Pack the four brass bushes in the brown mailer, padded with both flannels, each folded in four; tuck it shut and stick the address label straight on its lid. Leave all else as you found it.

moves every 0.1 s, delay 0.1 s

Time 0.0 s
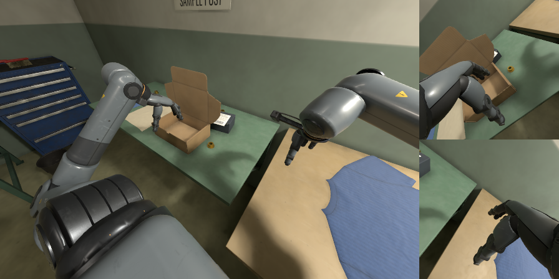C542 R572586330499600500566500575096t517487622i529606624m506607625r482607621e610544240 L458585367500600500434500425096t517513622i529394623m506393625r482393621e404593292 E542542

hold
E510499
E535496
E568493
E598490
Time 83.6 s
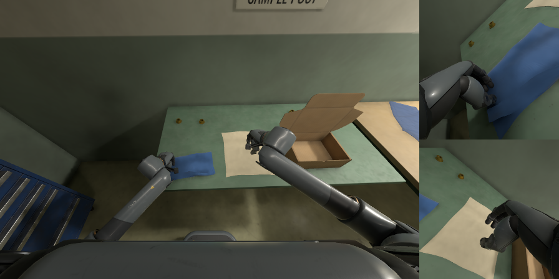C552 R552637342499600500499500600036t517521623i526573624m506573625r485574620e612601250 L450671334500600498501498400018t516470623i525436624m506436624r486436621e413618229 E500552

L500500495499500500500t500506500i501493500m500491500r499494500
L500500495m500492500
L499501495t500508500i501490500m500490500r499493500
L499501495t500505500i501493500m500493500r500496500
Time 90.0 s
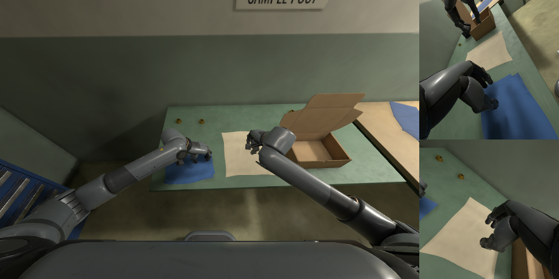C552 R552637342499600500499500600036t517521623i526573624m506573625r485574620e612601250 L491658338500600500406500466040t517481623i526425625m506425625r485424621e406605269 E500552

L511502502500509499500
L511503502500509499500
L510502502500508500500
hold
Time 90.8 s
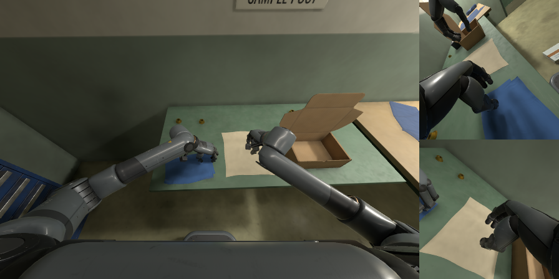C552 R552637342499600500499500600036t517521623i526573624m506573625r485574620e612601250 L498659339500600500401500483040t517481623i526425625m506425625r485424621e411603276 E500552

L499511498500501500500
L499513498
L499513498
L499513498
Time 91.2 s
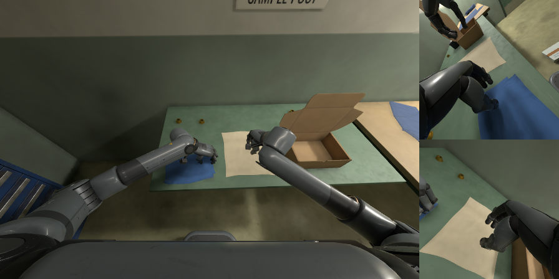C552 R552637342499600500499500600036t517521623i526573624m506573625r485574620e612601250 L498664338500600500401500484040t517481623i526425625m506425625r485424621e411604275 E500552

L499511498
L500507499500501500500
hold
hold
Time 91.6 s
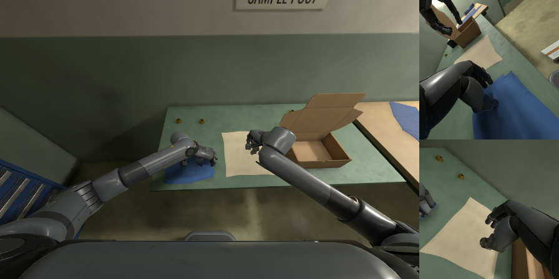C552 R552637342499600500499500600036t517521623i526573624m506573625r485574620e612601250 L497668337500600500401500485040t517481623i526425625m506425625r485424621e412605274 E500552

hold
L499501500
L500503500
L500504500
L500505500
L500505500
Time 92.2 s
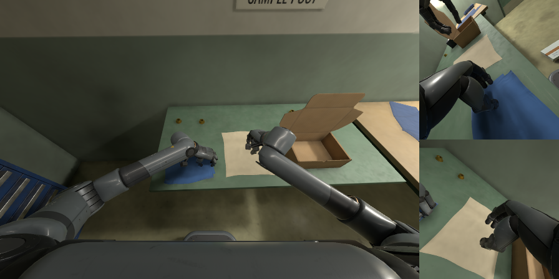C552 R552637342499600500499500600036t517521623i526573624m506573625r485574620e612601250 L497669338500600500401500485040t517481623i526425625m506425625r485424621e412606274 E500552

L500505499
L500505499
L500505500501499500500
L500500500500500500500m500499500
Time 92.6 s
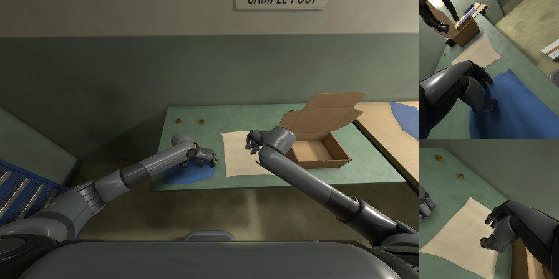C552 R552637342499600500499500600036t517521623i526573624m506573625r485574620e612601250 L498671338500600500401500485039t517481623i526426625m506426624r485424621e413606274 E500552

Li500499500
Li500499500
hold
hold
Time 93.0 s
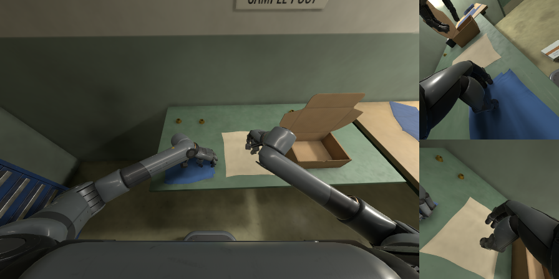C552 R552637342499600500499500600036t517521623i526573624m506573625r485574620e612601250 L498671337500600500401500485040t517481623i526426625m506425624r485424621e413606274 E500552

hold
hold
L499501500
hold
L500502500
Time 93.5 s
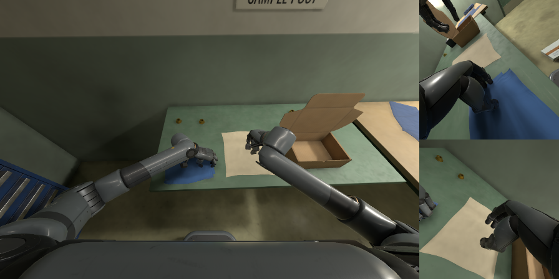C552 R552637342499600500499500600036t517521623i526573624m506573625r485574620e612601250 L497671338500600500401500485040t517481623i526425625m506425624r485424621e413606274 E500552

L500502500
hold
Lm500500501
L500502500500499501500
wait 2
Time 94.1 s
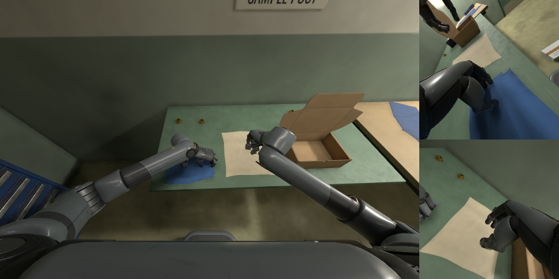C552 R552637342499600500499500600036t517521623i526573624m506573625r485574620e612601250 L498671338500600500401500485040t517482623i526425625m506425625r485424621e413606274 E500552

L499502500500500500500t500498500i500501500m500502500r500502500
Lt500495500i500504500m500505500r500505500
Li500504500m500505500r500505500
Lt500496500i500504500m500505500r500505500
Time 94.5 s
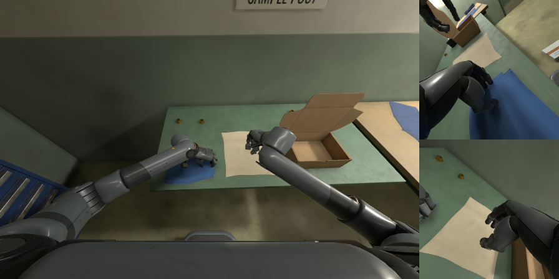C552 R552637342499600500499500600036t517521623i526573624m506573625r485574620e612601250 L498671338500600501401501485037t517480624i526426625m506427625r485426621e413606274 E500552

Lt500496500i500504500m500505500r500505500
Lt500496500i500504500m500505500r500505500
Lt500496500i500504500m500505500r500505500
L499503499t500496500i500504500m500505500r500505500
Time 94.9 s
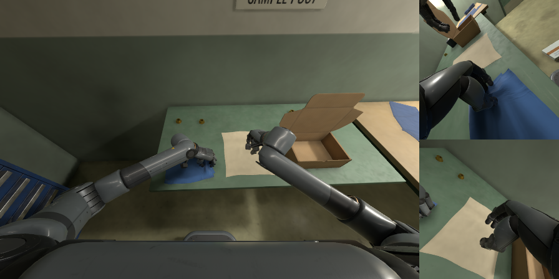C552 R552637342499600500499500600036t517521623i526573624m506573625r485574620e612601250 L498671338500600501401501485027t517475624i526431625m506433625r486433621e413606274 E500552

Lt500496500i500504500m500505500r500505500
L499502499t500496500i500504500m500505500r500505500
Lt500495500i500504500m500505500r500505500
Lt500495500i500504500m500505500r500506500
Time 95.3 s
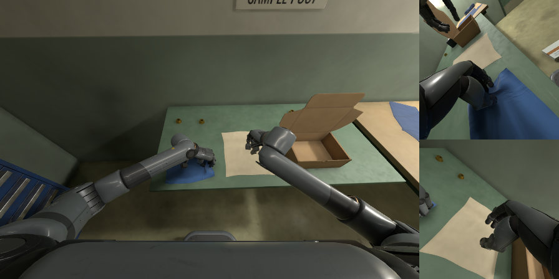C552 R552637342499600500499500600036t517521623i526573624m506573625r485574620e612601250 L498671338500600501401501485017t517471624i525436624m506439625r486439621e413606274 E500552

Lt500495500i500504500m500505500r500506500
L500503500t500495500i500504500m500505500r501506500
Lt500495500i500505500m500505500r501506500
Lt500494500i500505500m500505500r501506500
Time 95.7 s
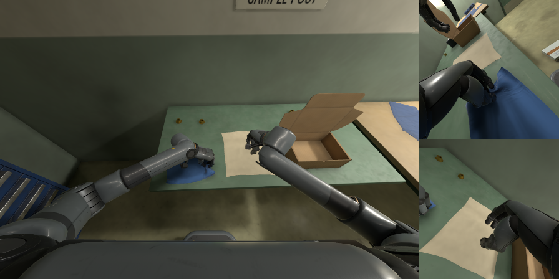C552 R552637342499600500499500600036t517521623i526573624m506573625r485574620e612601250 L498671338500600501401500485007t517466624i525440625m506445625r487446621e413606274 E500552

L499502499t500493500i500505500m500505500r500505500
Lt500496499i499505500m500506500
L499503500t500498499i499506500m500502499
Li499507499
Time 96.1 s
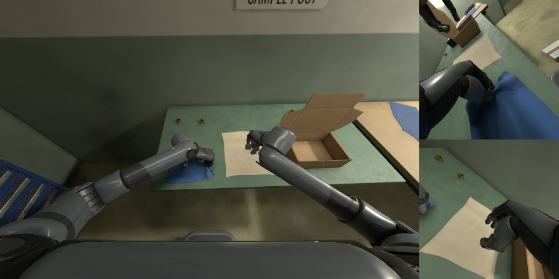C552 R552637342499600500499500600036t517521623i526573624m506573625r485574620e612601250 L498671338500600501401500485002t517464625i524445625m506448626r487452622e413606274 E500552

Lt500494499i500505499m500503499
L499502499t501482494i499508496m500507497
Lt503470488i499514493m500510495
Lt505460480i498521489m500513493
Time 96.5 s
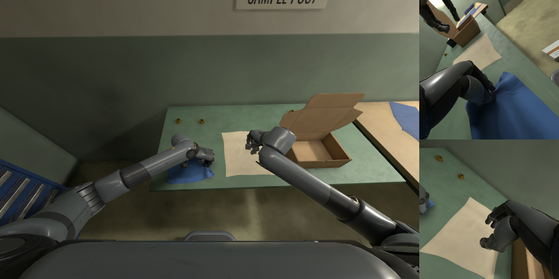C552 R552637342499600500499500600036t517521623i526573624m506573625r485574620e612601250 L498671338500600501401500485000t517465625i524448625m506449626r487452621e413606274 E500552

Lt505462481
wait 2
L499498500
L498493500499500498500
L497488500500501497500
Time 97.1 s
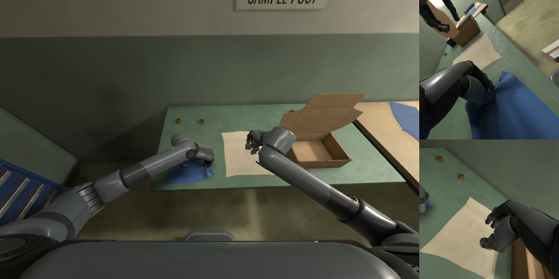C552 R552637342499600500499500600036t517521623i526573624m506573625r485574620e612601250 L497670338500600500401500485000t517463624i524447625m506449626r487452621e413606274 E500552

L496486499500501497500
L494485498500500497500
L492484499500500497500
L492485499500500496500
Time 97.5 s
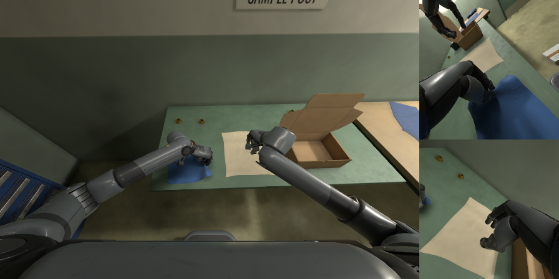C552 R552637342499600500499500600036t517521623i526573624m506573625r485574620e612601250 L495665337504600500401504485000t517463624i524447625m506449626r487452621e409604272 E500552

L491487499500500497500
L492489499500500498500
L494491499500500498500
L497495499
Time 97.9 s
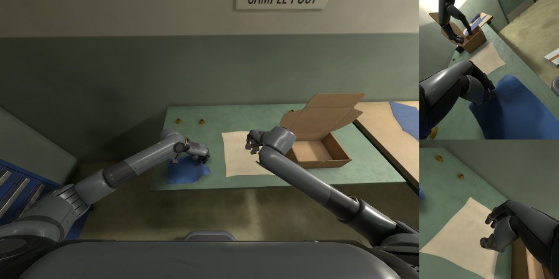C552 R552637342499600500499500600036t517521623i526573624m506573625r485574620e612601250 L492659337509600501402509485000t517463624i524447625m506449626r487452621e405602270 E500552

hold
hold
hold
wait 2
L494498500501500497500
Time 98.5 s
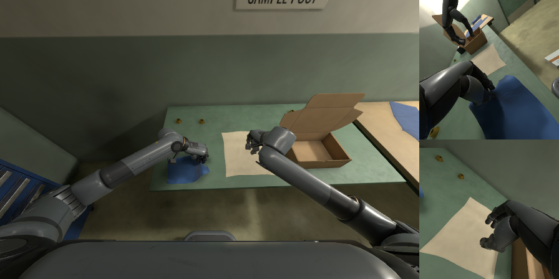C552 R552637342499600500499500600036t517521623i526573624m506573625r485574620e612601250 L491658336510600501402510485000t517463624i524447625m506449626r487452621e404602270 E500552

L489496499501500494500
L486495498501500492500
L484494498501500492500
L483494498502500491500
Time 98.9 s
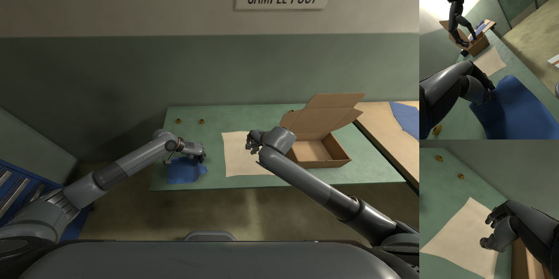C552 R552637342499600500499500600036t517521623i526573624m506573625r485574620e612601250 L488656336517598502403517485000t517463624i524447625m506449626r487452621e400601266 E500552

L482494498502500490500
L480495498501500490500
L478495498501500489500
L477498497502501487500
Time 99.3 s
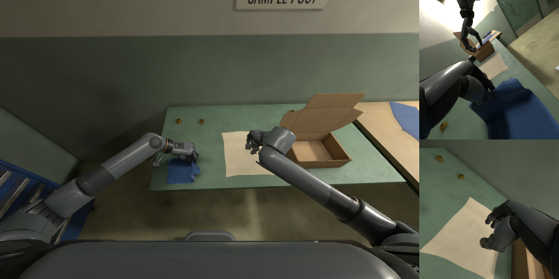C552 R552637342499600500499500600036t517521623i526573624m506573625r485574620e612601250 L480653335531595505406531486000t516463624i524446625m506449626r487452621e396600259 E500552

L476500497502501487500
L476503497501500487500
L477505497501500487500
L480507497502500488500
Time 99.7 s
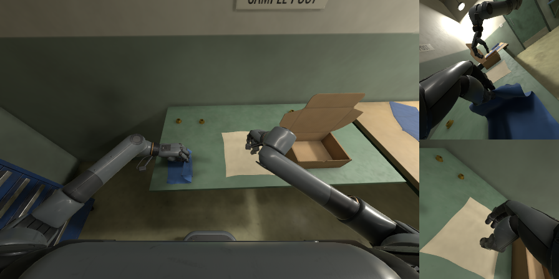C552 R552637342499600500499500600036t517521623i526573624m506573625r485574620e612601250 L470653334549587507414549487000t516463624i524446625m506449626r487452621e395602251 E500552

L482507498502500489500
L484507498501500490500
L485507499501500491500
L486507498501500492500
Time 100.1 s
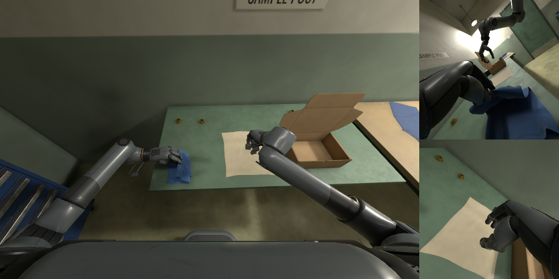C552 R552637342499600500499500600036t517521623i526573624m506573625r485574620e612601250 L462655333563577510424564489000t516463624i524446625m506449626r487452621e398606247 E500552

L488506498500501494500
L493503499500501496500
L498501500i498522489
hold
